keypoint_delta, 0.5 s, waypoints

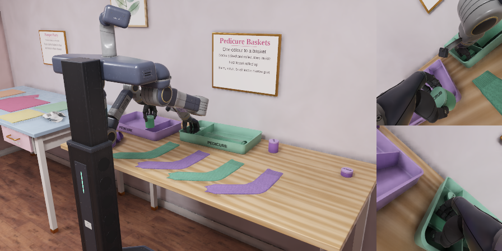R -12 719 1949, 0 100 -1, 56 1 83, 39, tips 15 20 124, 21 74 126, 4 74 125, -12 74 122, -28 76 109. L -238 603 1915, 0 100 0, -61 0 -79, 47, tips 15 -16 124, 21 -77 125, 4 -79 126, -13 -71 122, -28 -73 109. Base. Camera 751, -1 32 95, 100 2 0

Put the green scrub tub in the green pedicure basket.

R511426485498500497504500504t500500500i500500500m500499500r500500500l500500500 L500500500509499512491499488t500480496i499511499m500508499r500502499l500500500 B500500500
